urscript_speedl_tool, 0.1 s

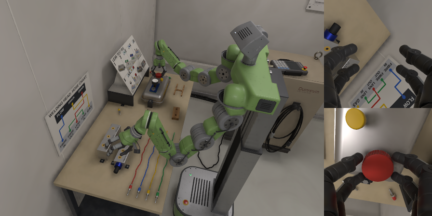R 41 1016 1566, 0 100 0, -100 0 -4, 43, tips 18 -30 147, 18 30 147, -18 29 146, -18 -30 147. L -167 884 680, -64 76 -9, -64 -60 -48, 64, tips 18 40 147, 18 -40 147, -18 -39 146, -18 39 146. Base. Camera 1136, 5 66 75, 100 -7 0

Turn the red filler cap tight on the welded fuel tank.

speedl(in_tool([0.002, 0.003, 0.003, 0.00, 0.00, 0.06]), a=5) # right
rq_move(171) # right
set_thumb([0.003, 0.018, 0.000]) # right
set_index([0.000, -0.026, 0.000]) # right
set_middle([0.000, -0.020, 0.001]) # right
set_ring([0.000, 0.030, 0.000]) # right
speedl(in_tool([0.000, 0.000, 0.000, 0.00, 0.00, 0.00]), a=5) # left
rq_move(125) # left
set_thumb([0.000, 0.000, 0.000]) # left
set_index([0.000, 0.000, 0.000]) # left
set_middle([0.000, 0.000, 0.000]) # left
set_ring([0.000, 0.000, 0.000]) # left
set_base([0.000, 0.000, 0.00])
